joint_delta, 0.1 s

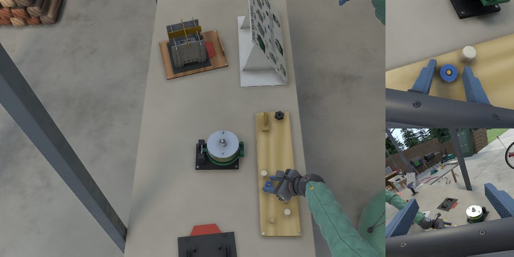R joints 34 26 -8 129 -103 65 -4, 688 -109 561, 44 89 -7, 89 -45 -12, 110. L joints 78 62 -121 114 2 -40 -85, 719 338 30, 72 -15 -68, -20 -98 0, 44. Torso joints 860. Camera 589 1027 1484, 29 -47 -83, -92 -37 -10

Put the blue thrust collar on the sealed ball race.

L499500500500500501500480
